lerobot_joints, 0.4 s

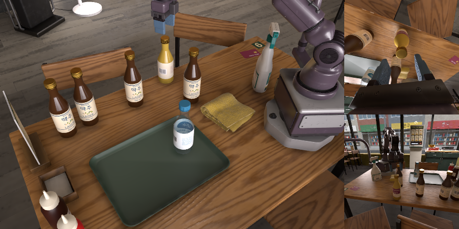R joints 28 49 -5 58 4 73 -3, 464 -275 246, 0 0 -100, -50 -87 0, 58. Camera 464 694 763, -2 -71 -71, -100 3 0
{"j1.pos": 28.4, "j2.pos": 49.2, "j3.pos": -4.5, "j4.pos": 58.2, "j5.pos": 3.6, "j6.pos": 72.8, "j7.pos": -2.5, "grip.pos": 62}

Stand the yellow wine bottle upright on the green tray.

{"j1.pos": 28.4, "j2.pos": 51.8, "j3.pos": -4.4, "j4.pos": 61.3, "j5.pos": 3.8, "j6.pos": 67.1, "j7.pos": -2.7, "grip.pos": 62}
